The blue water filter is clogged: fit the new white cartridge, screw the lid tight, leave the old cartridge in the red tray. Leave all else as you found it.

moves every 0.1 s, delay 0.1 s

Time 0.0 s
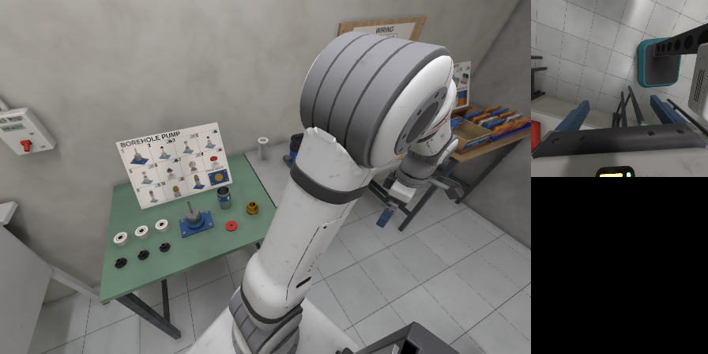C543 R587623346501600500433500426110e520520298 E452543

hold
E490500
E466498
E432497
E398495
E377495
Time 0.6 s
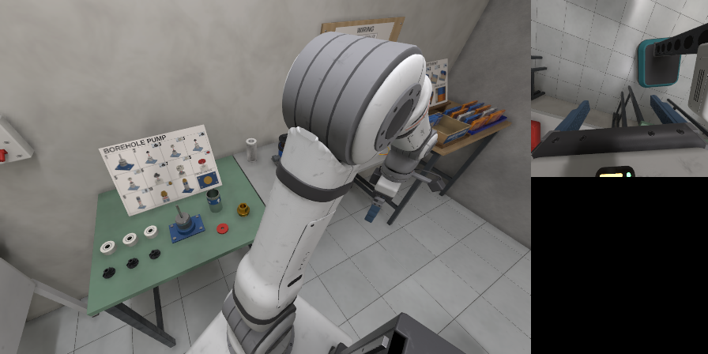C543 R575624354500600500440500420110e513520300 E447543

E372494
E387495
E417496
hold
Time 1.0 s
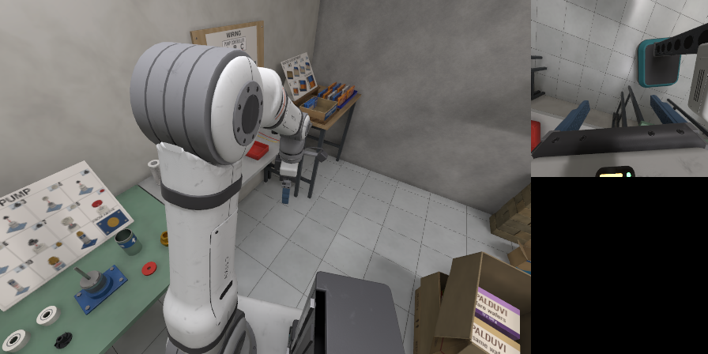C541 R507624376500600500486500401110e479521299 E418542

hold
hold
hold
hold
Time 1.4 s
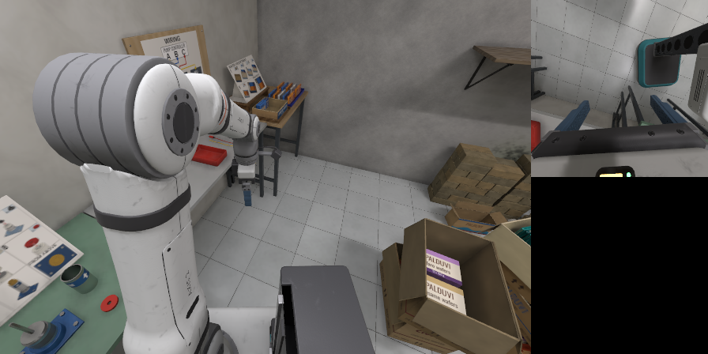C541 R483624376500600500502500400110e468521295 E409541

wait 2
B500500502
B500500507
B500500515
B500500526
R499500500 B500500537
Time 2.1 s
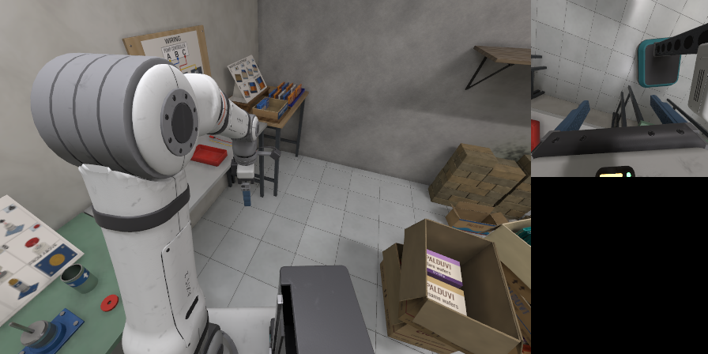C541 R483624376500600500502500400110e468521295 E409541

R499500500 B500499548
B500499559
B499498569
B499498579
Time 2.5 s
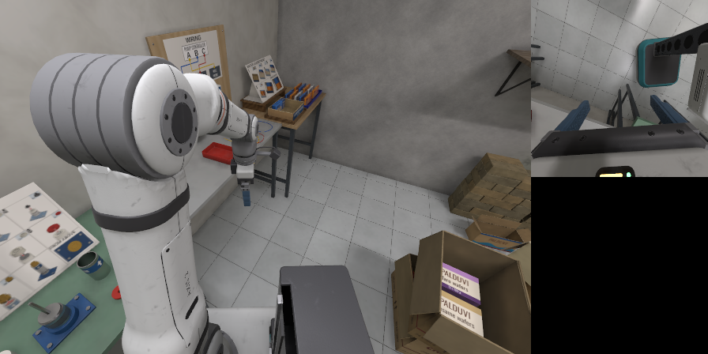C541 R483624375500600500502500400110e468521295 E409541

R499500500 B499497587
B500496595
B500495604
B499493610
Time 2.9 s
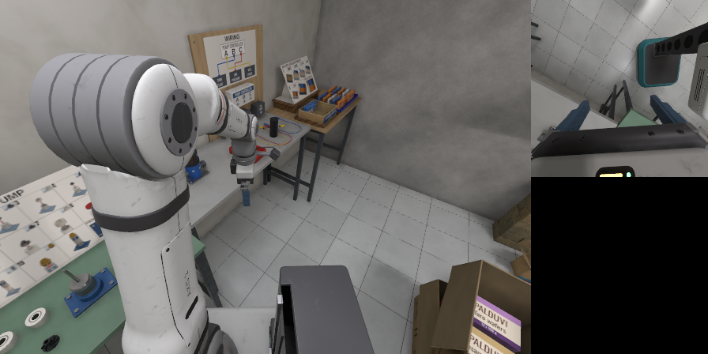C541 R482624376500600500502500400110e468521296 E409541

B500493615
R499500500500499500500 B500492620
B498489622
B497488621
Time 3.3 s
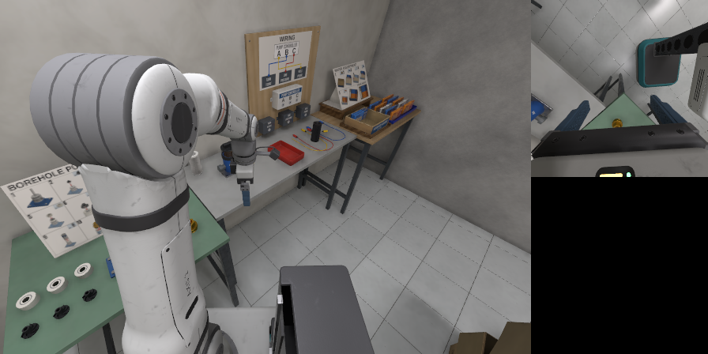C541 R483624376501600501503501400110e469521296 E409541

B500490622
B500488622
B496482610
B496483597
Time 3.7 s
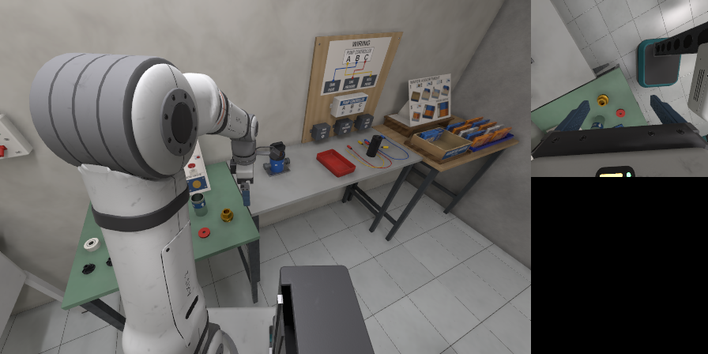C541 R483623376501600501503501400110e470521297 E409541

B500489586
B500486590
R503501503 B501482585
B504486587
